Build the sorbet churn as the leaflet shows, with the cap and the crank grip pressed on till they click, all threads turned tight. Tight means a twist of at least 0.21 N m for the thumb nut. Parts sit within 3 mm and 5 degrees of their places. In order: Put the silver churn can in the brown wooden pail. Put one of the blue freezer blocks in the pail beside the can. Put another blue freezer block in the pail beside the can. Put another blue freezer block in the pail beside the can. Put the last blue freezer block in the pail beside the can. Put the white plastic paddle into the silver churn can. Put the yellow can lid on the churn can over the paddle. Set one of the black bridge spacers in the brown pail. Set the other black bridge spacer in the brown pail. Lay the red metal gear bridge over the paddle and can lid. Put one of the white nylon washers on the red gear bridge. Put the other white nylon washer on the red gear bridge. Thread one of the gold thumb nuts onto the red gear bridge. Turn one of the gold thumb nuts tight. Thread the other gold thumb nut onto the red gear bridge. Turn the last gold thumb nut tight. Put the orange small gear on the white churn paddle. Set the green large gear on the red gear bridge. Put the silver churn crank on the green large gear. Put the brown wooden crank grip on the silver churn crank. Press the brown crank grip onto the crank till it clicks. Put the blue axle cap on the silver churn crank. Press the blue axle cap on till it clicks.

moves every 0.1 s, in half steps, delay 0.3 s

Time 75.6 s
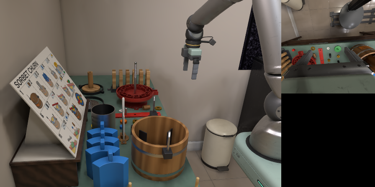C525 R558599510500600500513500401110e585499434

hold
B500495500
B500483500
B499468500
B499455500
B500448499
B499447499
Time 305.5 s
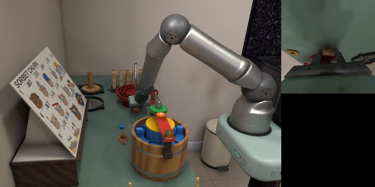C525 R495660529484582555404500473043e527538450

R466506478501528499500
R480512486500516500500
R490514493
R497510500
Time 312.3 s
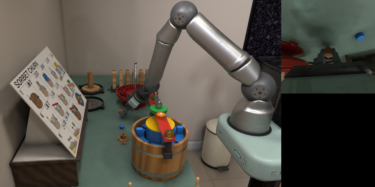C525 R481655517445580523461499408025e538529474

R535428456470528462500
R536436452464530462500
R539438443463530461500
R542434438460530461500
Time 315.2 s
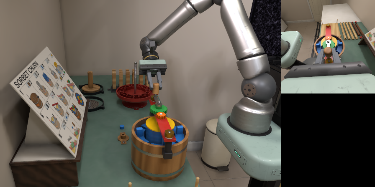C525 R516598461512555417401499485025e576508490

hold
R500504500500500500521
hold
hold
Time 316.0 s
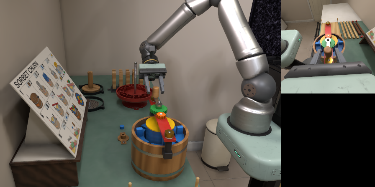C525 R516601461512554417401499485046e574510492

R496478530503500500500
R495462534513500501500
R496450530524500504500
R497444517538500507500
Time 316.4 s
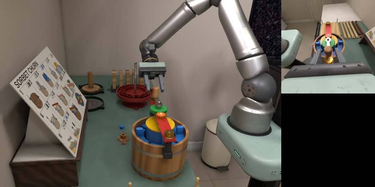C525 R516599463512555417401499485046e575509492

R499442504550500507460
R503440483552500507460
R505446469551500508460
R504482467552500507486
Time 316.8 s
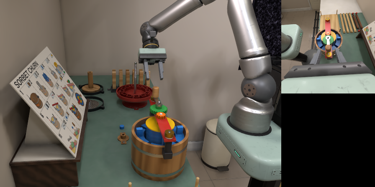C525 R515588468510573432401499485046e581502482

R503522475552500507500
R501546490551500508500
R501552501547500507500
R499544504535500504500
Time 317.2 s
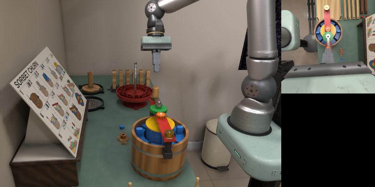C525 R515581462505594467401500485000e593494460

R499532504523500503500
R500522503511500503500
R500518500
R500516500
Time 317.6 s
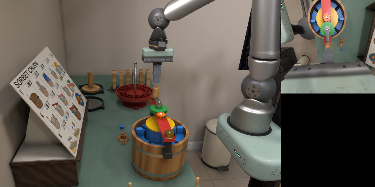C525 R515591462501600497401500485000e596493453

R500514500
hold
hold
R500508500
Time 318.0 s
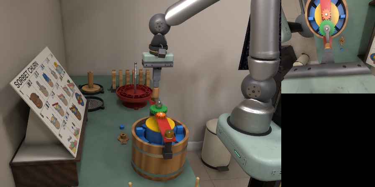C525 R515595462500600500401500485000e595493453

R500514500
R500518500
R501522501
R501524501
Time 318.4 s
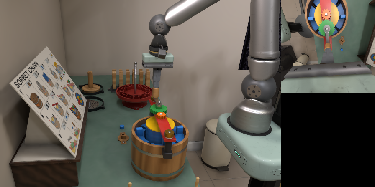C525 R515596462500600500401500485000e594493454

R501526501
R501528501
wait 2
R501508501
R499488501501500499540
R493466507501500499540
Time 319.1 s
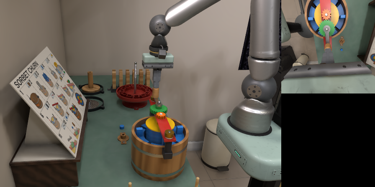C525 R515596462499600500401499485000e594493454

R483456514500500500537
R462492533
R445536547e440516561
R437558553e427526574
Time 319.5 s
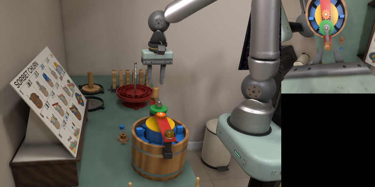C525 R514591463500600500401500485042e595493453

R438560551501502501500
R442562550
R444566548
R445570547
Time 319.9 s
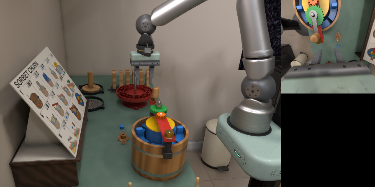C525 R502598473500600500401500485042e584497464

R448572541
R455578537
R462584533500502500500
R468590527e446554537
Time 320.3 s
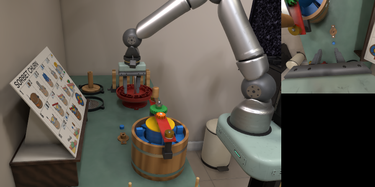C525 R490614484500600500401500486042e568506476

R476592521e452554531
R485588513e456548521
R492582506e463542514
R496564504e473532510
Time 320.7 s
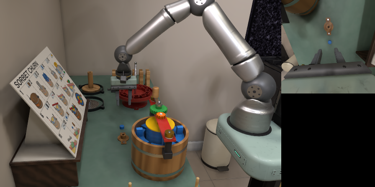C525 R482633491501600500401501487042e555518485

R499542501e484522504
R500518500e493508501
R501504499
hold
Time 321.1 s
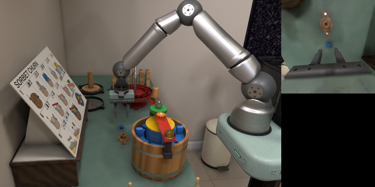C525 R480649492501600500401500486042e546527488

hold
R500516500
R500534500
R500546500
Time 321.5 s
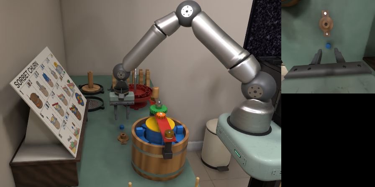C525 R480650492500600500401500487042e545529489

R500548500
R500538500
R499526499
R500512500
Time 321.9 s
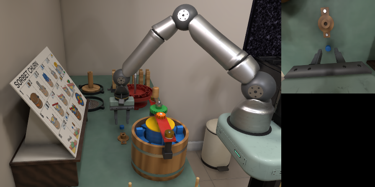C525 R480658492500600500401500487042e542532489

hold
hold
R500500500500500500460
R500500500500500500460
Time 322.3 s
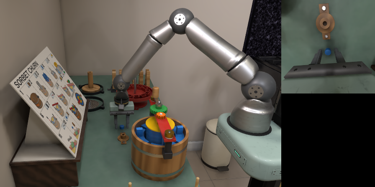C525 R480663492500600500401500486042e539536489

R500500500500500500472
hold
hold
hold
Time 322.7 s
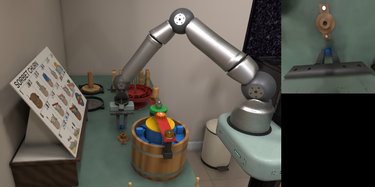C525 R480663492500600500401500486021e540536489

R500478500
R500454500
R501430499e534460497
R504412496500500500500e542450494
R507400493e547444487
R510398487
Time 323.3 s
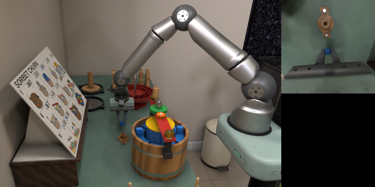C525 R480656492500600500401500487021e542533489

R513400482
R518400476
R524404470
R529408464
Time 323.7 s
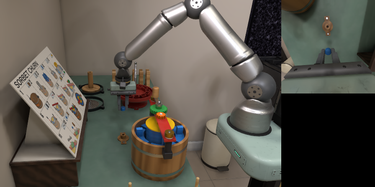C525 R482634490500600500401500487021e552521486

R535414456e558454464
R539420449e559458463
R546430442
R551440435
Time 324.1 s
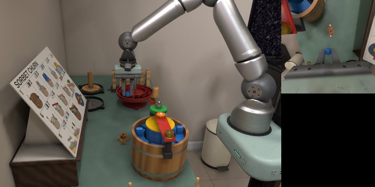C525 R488612483500600500401500487021e564508478

R555448430
R558454428
R560458425
R560466425
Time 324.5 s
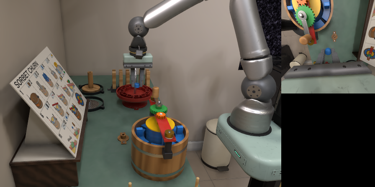C525 R498597469500600500401500487021e578499467

R558480428
R551496435
R532516459
R513528484
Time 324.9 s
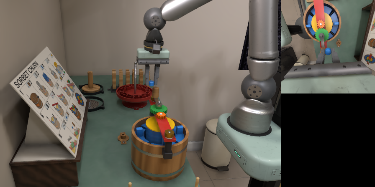C525 R512589452500600500401500487021e593493454

R503522497
hold
hold
hold
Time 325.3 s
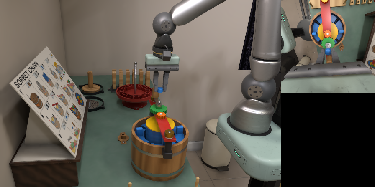C525 R518593445500600500401500487021e598493448

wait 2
R500516500
R499532499
R497538500
R500536500
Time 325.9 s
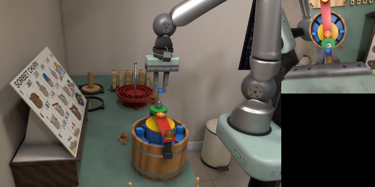C525 R518593445500600500401500487021e598493449

R500528500
R500518500
R500512500
R500510500
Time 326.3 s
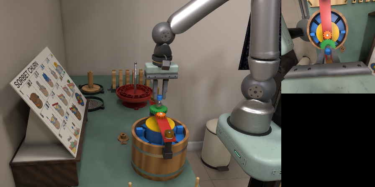C525 R518601445500600500401500487021e594493451

R500506500
hold
hold
R500502500500500500521
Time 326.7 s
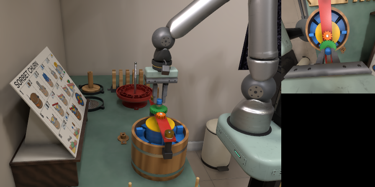C525 R518604445500600500401500487021e591494453

hold
hold
hold
hold
hold
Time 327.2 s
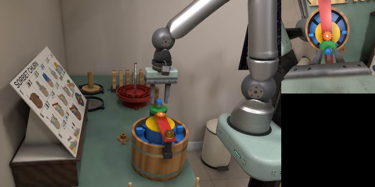C525 R518604445500600500401500487042e591494453

R500488500
R500476500
R501474501
R500478500
R500484500
R500492500
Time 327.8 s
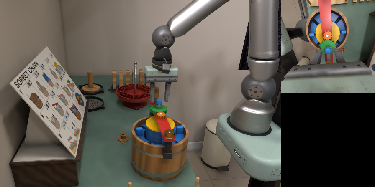C525 R518602445500600500401500487042e593493452

hold
R500500500
R500500500500500500460
R500500500500500500460
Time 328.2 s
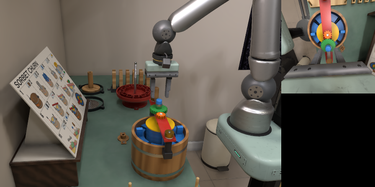C525 R518598445500600500401500487042e595493450

R500500500500500500478
hold
R500504500
R500510500
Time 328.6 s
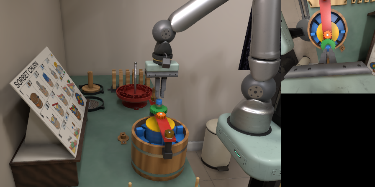C525 R518598445500600500401500487000e595493450

R500514500
R500514500
R500510500
hold
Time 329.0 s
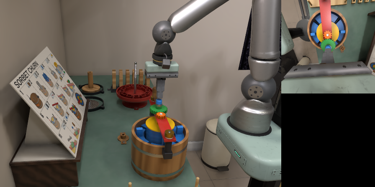C525 R518599445500600500401500487000e595493451

hold
R500508500
R500514500
R500518500
R499522501
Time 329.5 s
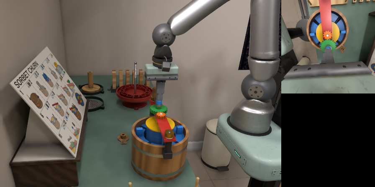C525 R518601445500600500401500487000e594493451

R499524501
R499528501
hold
hold
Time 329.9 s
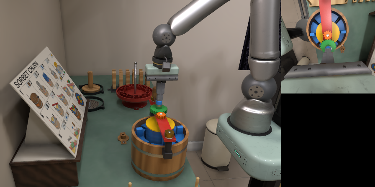C525 R518601445500600500401500486000e593493452

R499510499
R499488499500500500540
R500456500500500500540
R500426500500500500540
R500414497500500500540
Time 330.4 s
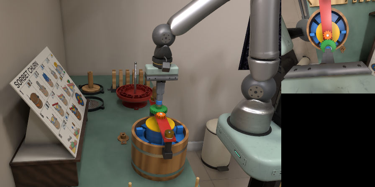C525 R518601445500600500401500487000e593493451

R501410493500500500540
R501414487500500500529
R501426482
R500446483
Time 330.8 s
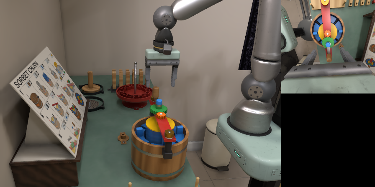C525 R518585444500600500401500487093e601492447

R501464487
R500484494
R500496497
hold
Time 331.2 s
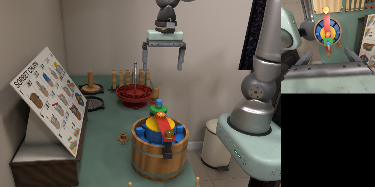C525 R518570441500600500401500487109e606492443

hold
hold
hold
hold
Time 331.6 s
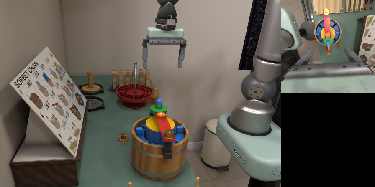C525 R518568440500600500401500486109e607492443

hold
hold
hold
hold
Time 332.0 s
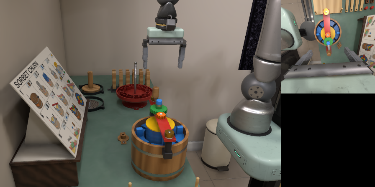C525 R518568440500600500401500487109e607492443

done
